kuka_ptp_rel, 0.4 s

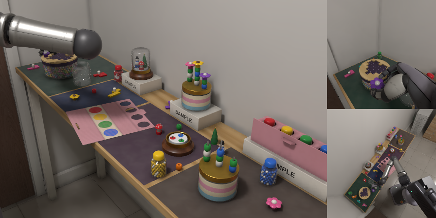R joints 153 100 8 141 22 48 -61, 439 -181 144, 40 57 -72, 82 -57 0, 19, tips 13 18 104, 13 61 105, 6 38 53, -8 36 47. Torso joints 799. Base. Camera -915 -668 609, 88 0 -47, 1 -100 1

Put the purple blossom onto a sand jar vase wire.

PTP_REL {A1 -0.39, A2 0.17, A3 0.54, A4 0.10, A5 0.20, A6 0.07, A7 -0.24}
GRIP(3.8)
SET_base({forward 1.6, left -12.0, turn_left -3.85})
